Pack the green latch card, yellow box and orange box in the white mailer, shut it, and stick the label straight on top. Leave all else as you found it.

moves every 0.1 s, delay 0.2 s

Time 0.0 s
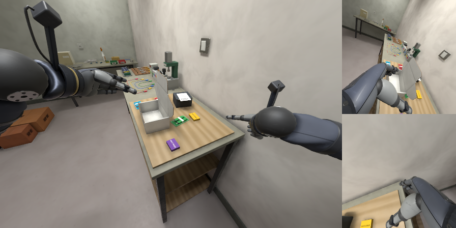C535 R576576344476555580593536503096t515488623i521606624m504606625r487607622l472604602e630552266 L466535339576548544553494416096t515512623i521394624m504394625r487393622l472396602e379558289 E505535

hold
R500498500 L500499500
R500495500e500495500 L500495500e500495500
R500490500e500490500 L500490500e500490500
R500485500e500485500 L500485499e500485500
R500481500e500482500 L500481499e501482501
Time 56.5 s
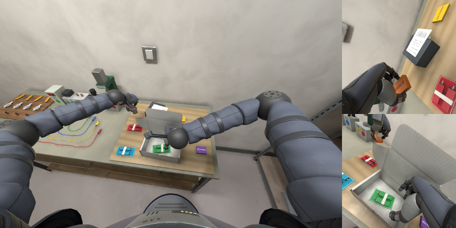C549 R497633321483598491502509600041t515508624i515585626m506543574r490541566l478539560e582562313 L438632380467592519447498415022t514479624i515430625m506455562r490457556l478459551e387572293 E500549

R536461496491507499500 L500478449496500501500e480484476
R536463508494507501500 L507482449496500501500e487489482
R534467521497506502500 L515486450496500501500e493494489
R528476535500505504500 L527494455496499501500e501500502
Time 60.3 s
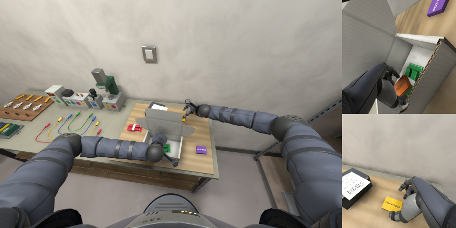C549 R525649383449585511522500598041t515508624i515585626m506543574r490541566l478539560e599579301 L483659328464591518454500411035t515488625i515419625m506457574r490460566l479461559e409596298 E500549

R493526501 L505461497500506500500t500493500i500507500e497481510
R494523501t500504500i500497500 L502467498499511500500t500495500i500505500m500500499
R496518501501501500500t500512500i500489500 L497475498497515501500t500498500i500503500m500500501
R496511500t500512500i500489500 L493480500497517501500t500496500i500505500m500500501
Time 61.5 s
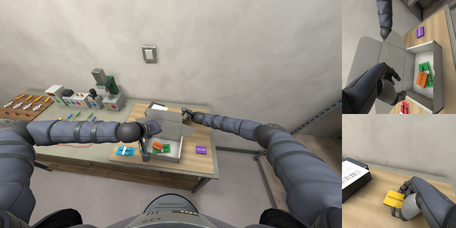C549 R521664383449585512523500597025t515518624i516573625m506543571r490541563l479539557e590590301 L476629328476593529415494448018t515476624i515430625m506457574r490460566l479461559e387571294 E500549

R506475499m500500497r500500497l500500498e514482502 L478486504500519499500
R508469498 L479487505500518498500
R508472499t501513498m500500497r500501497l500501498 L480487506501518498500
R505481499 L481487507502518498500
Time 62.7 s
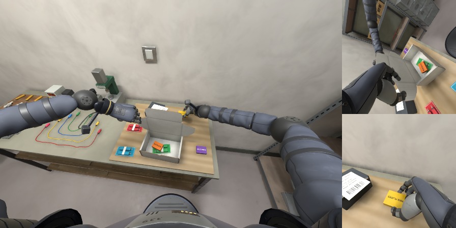C549 R525650383449585512523500597025t515519624i515573625m506544563r490542556l478541551e598580301 L456613339515591539403505526019t515477624i515429625m506457575r490460566l479461559e371556275 E500549

L502494515501518496500
L502496514501518496500
L503498512500518497500
L502501509500516498500
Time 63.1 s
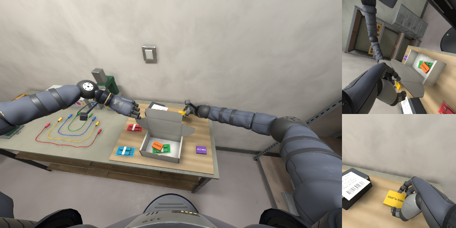C549 R525650383449585512523500597025t515519624i515573625m506545563r490543556l478542551e598580301 L457610345530589534414510550019t515477624i515429625m506457575r490460566l479461559e375557282 E500549

L502502505500512499500
L500502502500507499500
L500501501500503500500
L500500500500501500500
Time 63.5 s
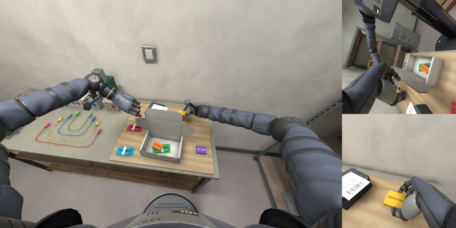C549 R525650383449585512523500597025t515519624i515573625m506545563r490543556l478542551e598580301 L458610348540588526428513568019t515477624i515429625m506457575r490460566l479461559e381560290 E500549

hold
hold
R498493497
R495485493500499500500
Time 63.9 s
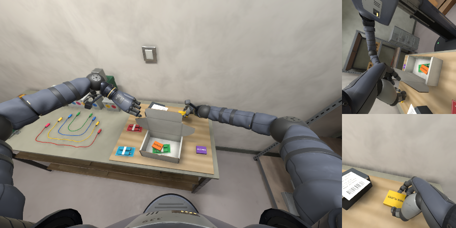C549 R525650383449585512523500597025t515519624i515573625m506545563r490543556l478542551e598580301 L458610349542587525430513570019t515477624i515429625m506457575r490460566l479461559e382560291 E500549

R491472488500498501500
R487461483500498501500e510480501
R485453481500498501500e511475501
R484450481500498501500e509476501
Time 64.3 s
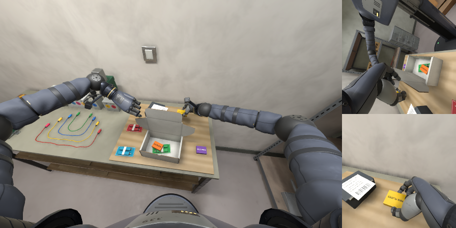C549 R522641379448584511521500598025t515519624i515573625m506545563r490543556l478542551e601578300 L458610349542587525430513570019t515477624i515429625m506457575r490460566l479461559e382560291 E500549

R484450481501498501500e507478501
R484450481501498500500e505477502
R484451480500498500500e502477503
R483451478500497501500e500477503
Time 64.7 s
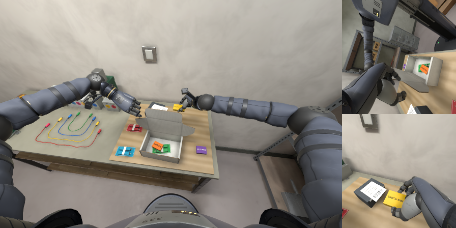C549 R515620371447584511519499598025t515519624i515573625m506545563r490543556l478542551e605568300 L458610349542587525430513570019t515477624i515429625m506457575r490460566l479461559e382560291 E500549

R481453475e500477503
R480456472500497500500
R478462467500497500500
R476469462501497500500
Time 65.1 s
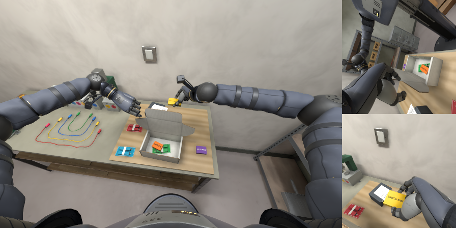C549 R507600361446583510516498599025t515519624i515573625m506545563r490543556l478542551e605558302 L458610349542587525430513570019t515477624i515429625m506457575r490460566l479461559e382560291 E500549

R473479457501497500500e486488509
R472488454500496499500e481491512
R473502454500496498500e477499513
R475515456500496499500e475506513
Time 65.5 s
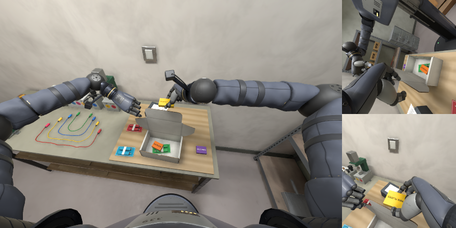C549 R496588344446583509511497599025t515519624i515573625m506545563r490543556l478542551e601552305 L458610349542587525430513570019t515477624i515429625m506457575r490460566l479461559e382560291 E500549

R479531462500496499500
R484540470501496499500
R491549480501496499500e488533502
R496553489500497499500e495533498
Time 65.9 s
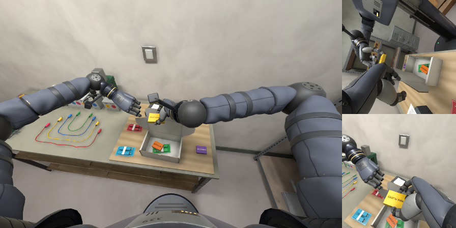C549 R486596327447585506505496600025t515519624i515573625m506545563r490543556l478542551e592554310 L458610349542587525430513570019t515477624i515429625m506457575r490460566l479461559e383560291 E500549

R501555497500497500500e501533493
R503556501500497500500e504532491
R505556504499497500500e506530489
R505555506498497500500e505526489
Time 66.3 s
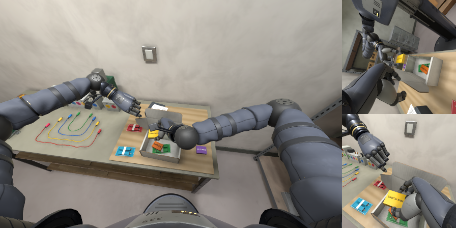C549 R485619323448585504501495600025t515519624i515573625m506545563r490543556l478542551e589569310 L458610349542587525430513570019t515477624i515429625m506457575r490460566l479461559e382560291 E500549

R503551506497497500500e502522491
R500545504497497501500t502513498r500501500e499519493
R498539502
R497532501
